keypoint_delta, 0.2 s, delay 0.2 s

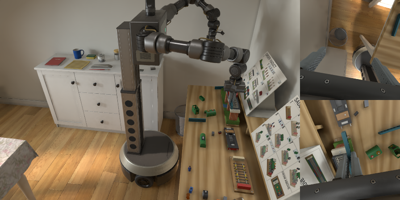R 471 728 1098, 0 100 0, -98 0 20, 7. L 501 656 1800, 0 100 0, -19 0 -98, 110. Base. Camera 1716, -2 54 84, 100 3 0

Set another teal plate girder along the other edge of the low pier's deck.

R567504560495500503509501499 B500500500
